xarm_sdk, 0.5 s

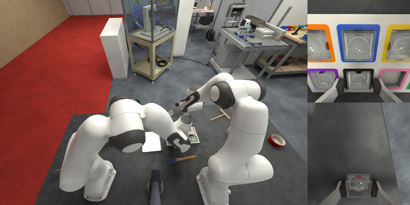R 596 -259 835, 0 1 -100, 97 -24 -1, 39. L 311 -170 846, -1 0 -100, 15 -99 0, 49. Camera -82 4 1730, 65 4 -76, 6 -100 0
right.set_servo_cartesian([595.5, -259.3, 834.8, -179.7, -0.3, 76.0])
right.set_gripper_position(419)
left.set_servo_cartesian([310.8, -169.8, 845.9, 180.0, 0.3, 8.6])
left.set_gripper_position(520)

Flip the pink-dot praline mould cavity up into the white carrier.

right.set_servo_cartesian([586.2, -256.1, 886.4, -170.6, -12.2, 72.8])
right.set_gripper_position(316)
left.set_servo_cartesian([324.9, -164.6, 897.0, 170.7, 10.9, 12.7])
